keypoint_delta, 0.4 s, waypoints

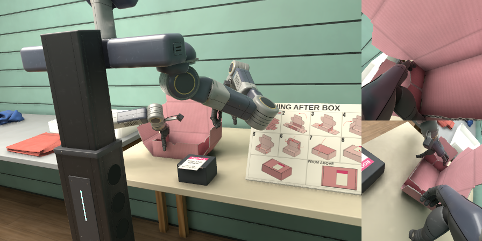R 163 371 1310, 20 97 -10, -86 23 45, 67, tips 15 4 124, 21 88 125, 4 84 125, -12 89 122, -27 88 109. L -111 478 1428, 1 98 18, -4 18 -98, 96, tips 15 37 106, 21 -130 107, 4 -130 108, -12 -131 104, -31 -125 84. Base. Camera 532, -2 25 97, 100 8 0

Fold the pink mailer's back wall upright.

R439495532530476486528504487t500500500i500504500m500508500r500502500l499503499 L499508505501495487501507488t500499500i499500499m501512506r500500500l500500500 B500500500
